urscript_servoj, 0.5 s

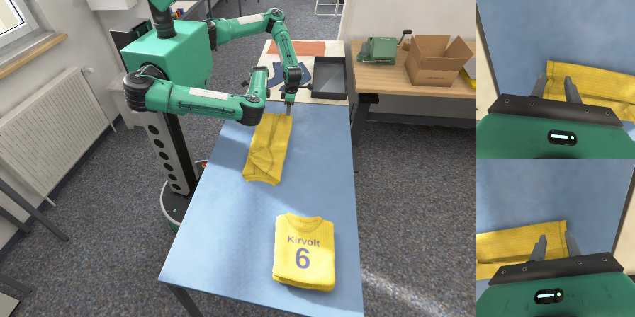R joints 74 -19 -101 86 -108 84 -83, 353 255 55, 5 0 -100, -17 99 0, 38. L joints 84 57 -107 114 80 -72 -111, 490 280 54, -4 -1 -100, 17 -99 1, 37. Torso joints 641. Base. Camera 756 -856 910, -32 61 -72, 92 39 -8
servoj([1.2916, -0.3233, -1.7690, 1.5005, -1.8818, 1.4583, -1.4416]) # right
rq_move(167) # right
servoj([1.4582, 0.9868, -1.8697, 1.9870, 1.3897, -1.2509, -1.9384]) # left
rq_move(169) # left
set_torso([0.641])
set_base([0.000, 0.000, 0.0000])

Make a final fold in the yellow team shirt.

servoj([1.2641, -0.3245, -1.8024, 1.4692, -1.9025, 1.4246, -1.4564]) # right
servoj([1.4192, 0.9612, -1.8799, 1.9508, 1.3599, -1.2238, -1.9422]) # left
set_base([0.000, 0.000, -0.0004])
